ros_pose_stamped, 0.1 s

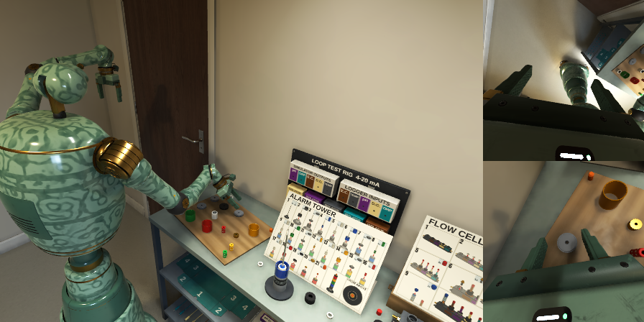R 538 -436 83, 18 -64 -74, -96 -28 1, 64. L 518 287 507, 0 0 -100, 0 -100 0, 110. Base. Camera -561 -900 943, 82 34 -46, 40 -91 4
right_pose: {position: {x: 0.5382, y: -0.4362, z: 0.0828}, orientation: {x: 0.747, y: -0.561, z: 0.283, w: 0.219}}
right_gripper: {position: 0.0640}
left_pose: {position: {x: 0.5179, y: 0.2867, z: 0.5070}, orientation: {x: -1.000, y: 0.000, z: -0.002, w: 0.001}}
left_gripper: {position: 0.1100}
base: {forward: 0.0000, left: 0.0000, turn_left: 0.000}

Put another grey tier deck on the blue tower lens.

right_pose: {position: {x: 0.5390, y: -0.4371, z: 0.0813}, orientation: {x: 0.747, y: -0.561, z: 0.283, w: 0.218}}
left_pose: {position: {x: 0.5181, y: 0.2868, z: 0.5068}, orientation: {x: -1.000, y: 0.000, z: -0.001, w: 0.001}}
base: {forward: 0.0000, left: 0.0001, turn_left: 0.000}
